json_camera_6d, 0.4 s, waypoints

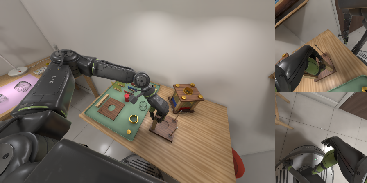R 268 848 555, -37 13 92, 52 85 9, 96, tips 15 -12 123, 21 106 124, 4 106 125, -13 107 122, -28 104 102. L 95 141 463, -3 78 63, -87 -33 36, 6, tips 15 -30 124, 16 -58 125, 7 -45 62, -10 -42 56, -22 -41 51. Base. Head 19 48. Camera 1425, 0 -67 -74
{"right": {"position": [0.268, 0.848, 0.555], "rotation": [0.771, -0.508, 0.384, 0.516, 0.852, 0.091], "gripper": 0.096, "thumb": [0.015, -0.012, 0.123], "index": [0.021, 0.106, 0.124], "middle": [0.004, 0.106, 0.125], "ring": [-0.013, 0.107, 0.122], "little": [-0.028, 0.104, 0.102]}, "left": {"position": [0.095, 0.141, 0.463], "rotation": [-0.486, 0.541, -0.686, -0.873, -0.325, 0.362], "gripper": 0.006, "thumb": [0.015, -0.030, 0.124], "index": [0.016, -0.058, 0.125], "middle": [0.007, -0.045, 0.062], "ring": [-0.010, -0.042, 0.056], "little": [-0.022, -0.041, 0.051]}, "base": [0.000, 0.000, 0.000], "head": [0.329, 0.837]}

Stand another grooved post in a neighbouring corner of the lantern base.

{"right": {"position": [0.268, 0.848, 0.555], "rotation": [0.771, -0.508, 0.383, 0.516, 0.852, 0.091], "gripper": 0.096, "thumb": [0.015, -0.012, 0.123], "index": [0.021, 0.106, 0.124], "middle": [0.004, 0.106, 0.125], "ring": [-0.013, 0.107, 0.122], "little": [-0.028, 0.104, 0.102]}, "left": {"position": [0.097, 0.142, 0.461], "rotation": [-0.422, 0.563, -0.710, -0.906, -0.284, 0.314], "gripper": 0.000, "thumb": [0.021, -0.062, 0.110], "index": [0.023, -0.026, 0.108], "middle": [0.007, -0.045, 0.062], "ring": [-0.010, -0.042, 0.056], "little": [-0.021, -0.041, 0.052]}, "base": [0.000, -0.001, 0.000], "head": [0.328, 0.837]}
